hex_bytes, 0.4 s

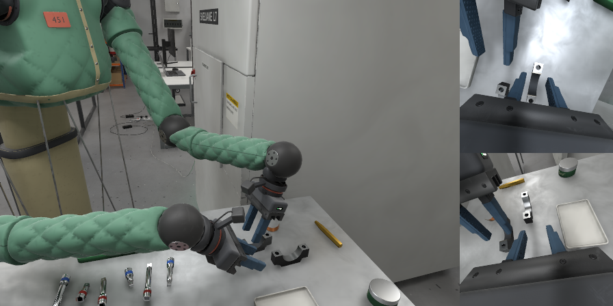R 70 495 500, 74 62 26, 32 0 -95, 40. L 69 496 589, -32 94 -14, -41 0 91, 40. Camera 1412, 1 42 91, 100 -3 0

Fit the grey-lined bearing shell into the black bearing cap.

80E7F0804800800800A307EC80B7FA800800800A26
